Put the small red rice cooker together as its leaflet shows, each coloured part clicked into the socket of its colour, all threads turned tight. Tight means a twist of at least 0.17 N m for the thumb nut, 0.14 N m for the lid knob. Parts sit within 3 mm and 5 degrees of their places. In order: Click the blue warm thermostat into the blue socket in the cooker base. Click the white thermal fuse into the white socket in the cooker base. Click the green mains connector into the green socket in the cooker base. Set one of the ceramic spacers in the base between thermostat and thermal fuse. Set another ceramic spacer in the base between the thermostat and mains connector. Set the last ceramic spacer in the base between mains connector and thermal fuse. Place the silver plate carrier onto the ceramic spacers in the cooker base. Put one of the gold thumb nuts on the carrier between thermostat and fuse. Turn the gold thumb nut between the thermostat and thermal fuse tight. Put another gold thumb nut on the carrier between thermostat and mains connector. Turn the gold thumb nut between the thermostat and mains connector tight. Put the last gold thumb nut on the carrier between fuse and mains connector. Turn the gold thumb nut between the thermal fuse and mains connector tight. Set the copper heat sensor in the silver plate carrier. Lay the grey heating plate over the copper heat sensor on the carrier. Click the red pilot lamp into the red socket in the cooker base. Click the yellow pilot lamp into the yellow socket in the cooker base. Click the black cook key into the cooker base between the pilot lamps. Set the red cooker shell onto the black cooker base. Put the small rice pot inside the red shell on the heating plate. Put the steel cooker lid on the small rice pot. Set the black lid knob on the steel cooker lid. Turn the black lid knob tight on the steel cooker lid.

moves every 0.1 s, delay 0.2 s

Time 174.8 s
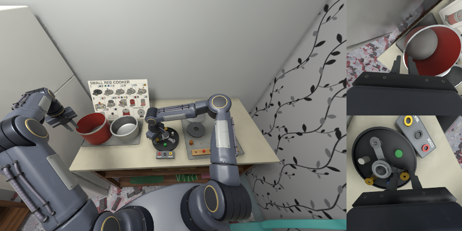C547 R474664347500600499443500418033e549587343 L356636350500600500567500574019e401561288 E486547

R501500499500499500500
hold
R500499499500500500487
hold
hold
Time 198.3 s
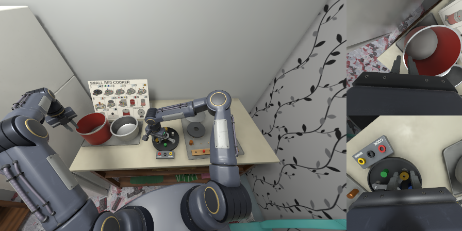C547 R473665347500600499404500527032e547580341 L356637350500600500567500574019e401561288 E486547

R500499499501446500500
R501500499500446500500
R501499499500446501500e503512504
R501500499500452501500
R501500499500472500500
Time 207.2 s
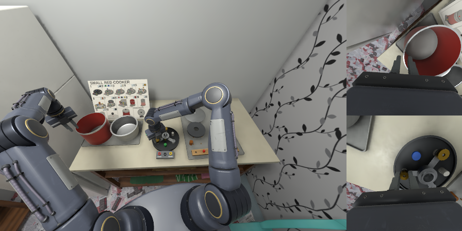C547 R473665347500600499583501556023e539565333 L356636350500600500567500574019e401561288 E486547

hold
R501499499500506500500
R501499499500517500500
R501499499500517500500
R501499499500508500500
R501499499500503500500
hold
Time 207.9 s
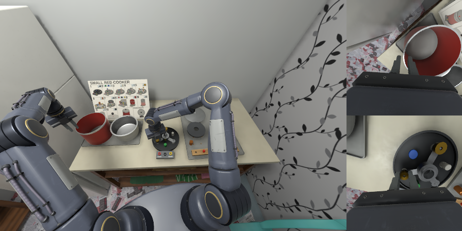C547 R473665347500600499591500542023e538564332 L356636350500600500567500574019e401561288 E486547

R501499499500501500516
hold
hold
hold
hold
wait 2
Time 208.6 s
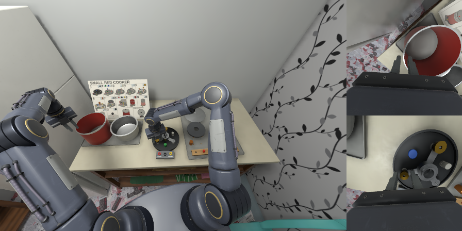C547 R473665347500600499592500540039e538564332 L356636350500600500567500574019e401561288 E486547

R501494500
R501485500
R508478505501502500500
R519475512502503500500
R530478520502505500500e527490492
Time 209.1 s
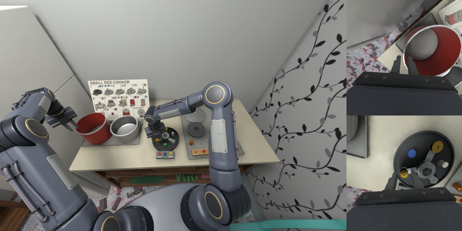C547 R474661347500600500592500539039e539563331 L356636350500600500567500574019e401561288 E486547

R537486525503506500500e529494493
R542492528503507500500
R543496529503507500500
R543498530504507500500
R543499529504507500500
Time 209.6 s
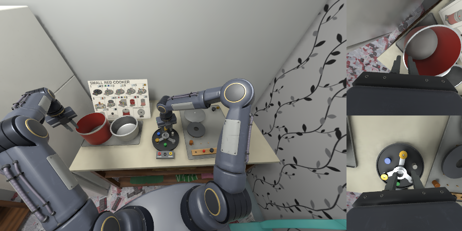C547 R492652360500600504596499529039e552557326 L356636350500600500567500574019e401561288 E486547

R544499530504507500500
R545500530504507500500e521503497
R544500530504507500500
R544499530504507500500
R543499529504507500500
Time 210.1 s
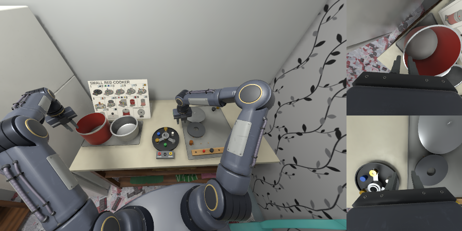C547 R513652375501599511598498517039e564557322 L356636350500600500567500574019e401561288 E486547

R545499530504508500500
R543500529504507500500
R544500530504507500500e514512503
R544499530504507500500
R544499529504507500500
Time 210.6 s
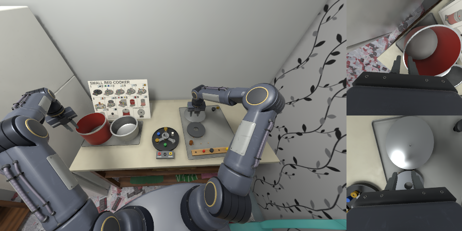C547 R539652394502598518600497502039e571559321 L356636350500600500567500574019e401561288 E486547

R543499529504507500500
R545499530504508500500
R543499529504507500500
R543499529504507500500
R541500528504507500500e507524513
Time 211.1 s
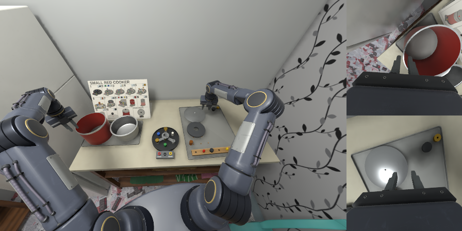C547 R563652410505597524599498488039e577567324 L356636350500600500567500574019e401561288 E486547

R540501527504507500500e506527514
R540502527504507500500
R536504525504506500500
R534508523503506499500
R530513520503505499500
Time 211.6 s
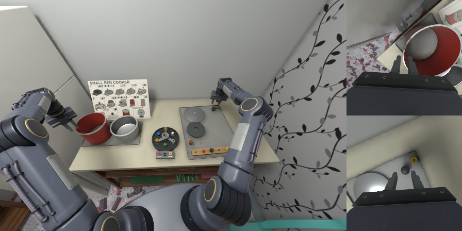C547 R583653424507596529597500477039e580580331 L355636350500600500567500574019e400561288 E486547

R520515513
R509513506501501500500
R503510502501501500500
R501505500
R500502498
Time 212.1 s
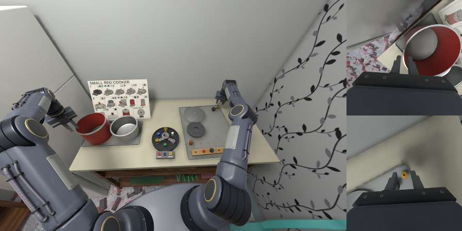C547 R597661434510594531595500470039e578596338 L356636350500600500567500574019e400561288 E486547

hold
R500499499
hold
hold
hold
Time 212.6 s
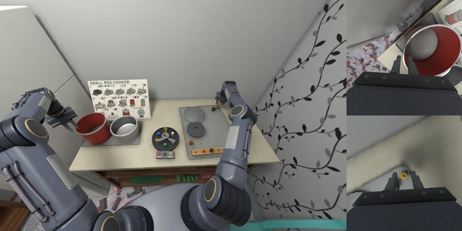C547 R597662434510594532595500469039e578597338 L356636350500600500567500574019e401561288 E486547

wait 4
R498504497
R496509496
R497512496
R499514497
R499514498
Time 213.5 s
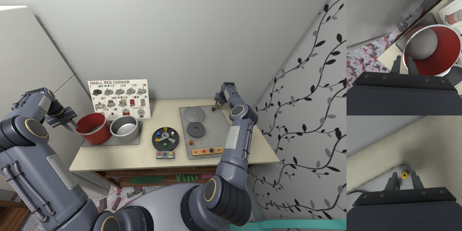C547 R596665433510594532595500469039e579596338 L356636350500600500567500574019e401561288 E486547

R499511499
R500505499
hold
hold
hold
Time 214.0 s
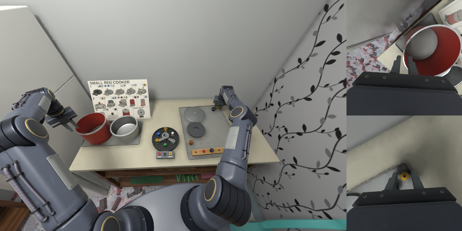C547 R596670433510594532595500469039e579599338 L356636350500600500567500574019e401561288 E486547

hold
R499499498
R498498498
R499498498
hold
hold
R500499499500500500462
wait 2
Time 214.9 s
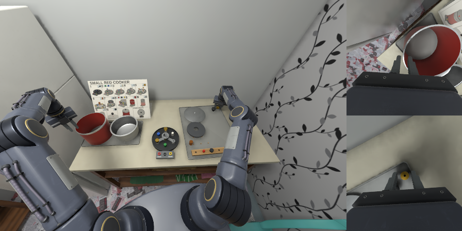C547 R596670433510594532595500469039e579598338 L356636350500600500567500574019e401561288 E486547

hold
hold
hold
R499498498
R499494498
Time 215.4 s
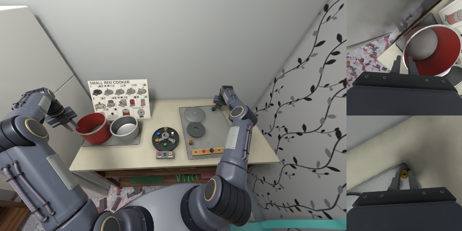C547 R596670433510594532595500469023e579598338 L356636350500600500567500574019e401561288 E486547

R500487498
R497480496
R492477493
R483476485501499500500
R474477476e507460482
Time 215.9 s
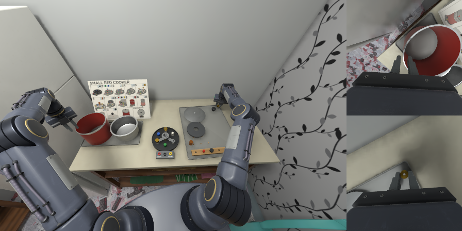C547 R595664432510594532595500469022e579595337 L356636350500600500567500574019e400561288 E486547

R469482470500498500500e505461479
R465487468e500465481
R462492467499498500500
R462495466499497500500
R462496466500497500500
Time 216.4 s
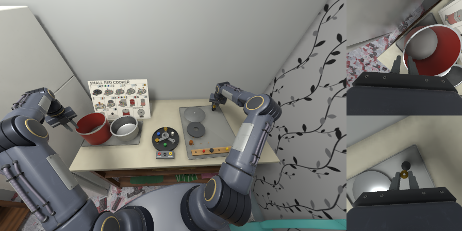C547 R581655420510594533596500471022e582574327 L355636350500600500567500574019e401561288 E486547

R461496465500498500500
R462497465499498500500
R462497466499498501500
R461497466500497501500e491484488
R462496465e490485489
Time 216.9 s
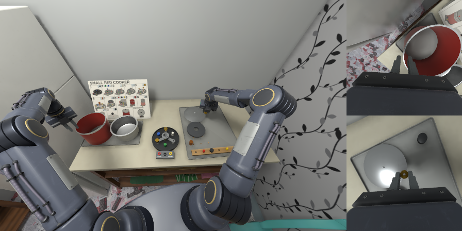C547 R558654400508594533597500476022e576559318 L356636350500600500567500574019e401561288 E486547

R463496466500498500500e488486491
R461496465499498500500e486487492
R461497465499498500500e486489493
R462497466500497500500e487491494
R462497466
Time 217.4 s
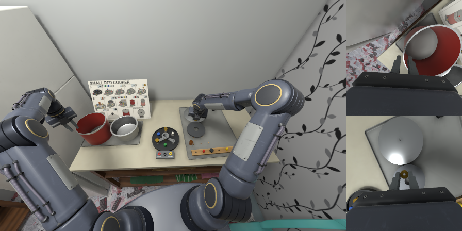C547 R537652382507594533598500480022e570550311 L356636350500600500567500574019e401561288 E486547

R462497466500498500500
R463498467500498500500
R465498468500498501500
R466499469499498501500
R468501471499498500500
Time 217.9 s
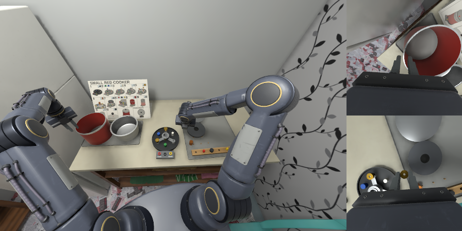C547 R516651364506594534599500484022e562545308 L356636350500600500567500574019e401561288 E486547

R471506473500498500500
R475509476500498500500
R483512484
R492513492e491507512
R498509497
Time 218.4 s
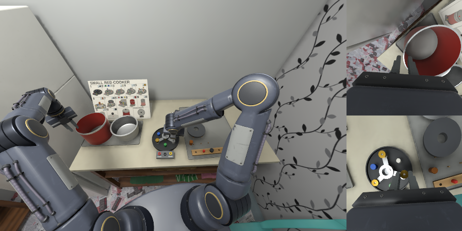C547 R500654350504594534599500488022e552544310 L356636350500600500567500574019e401561288 E486547

hold
hold
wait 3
R502500500
hold
hold
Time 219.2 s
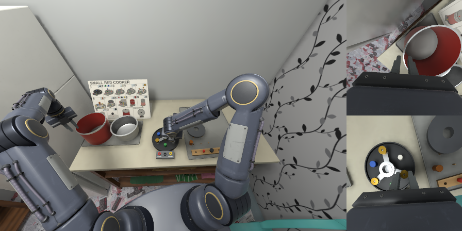C547 R499657349504594533599500488022e550546313 L356636350500600500567500574019e401561288 E486547

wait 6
R501499499504500500500
R501499499506500499500
R500499499505499499500
R501499499502500500500
R501499499
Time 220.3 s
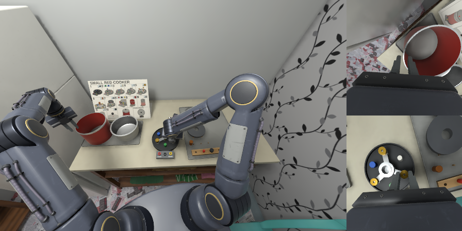C547 R499657349505592538599500488022e548545313 L356636350500600500567500574019e401561288 E486547

hold
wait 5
R501500499
R501501498
R501503498
R501504498
